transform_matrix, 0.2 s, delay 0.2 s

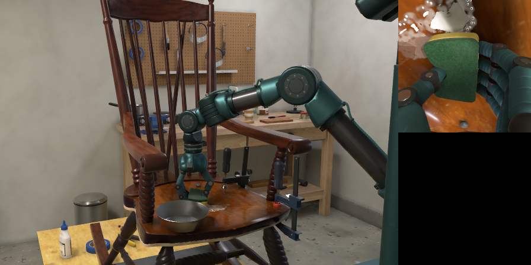R 524 411 949, 0 0 -100, 48 88 -1, 40, tips 0 -35 145, 35 22 147, 12 23 147, -12 23 147, -35 23 147. Camera -694 955 1392, 89 -41 -17, -42 -91 0
matrix: -0.879 0.477 -0.005 0.524 0.477 0.879 -0.005 0.411 0.002 -0.007 -1.000 0.949; gripper: 0.040; thumb: 0.000 -0.035 0.145; index: 0.035 0.022 0.147; middle: 0.012 0.023 0.147; ring: -0.012 0.023 0.147; little: -0.035 0.023 0.147

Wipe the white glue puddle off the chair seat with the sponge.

matrix: -0.879 0.478 -0.001 0.516 0.478 0.879 0.001 0.417 0.001 0.000 -1.000 0.949; gripper: 0.025; thumb: 0.000 -0.029 0.144; index: 0.035 0.019 0.147; middle: 0.012 0.020 0.146; ring: -0.012 0.020 0.146; little: -0.035 0.020 0.146
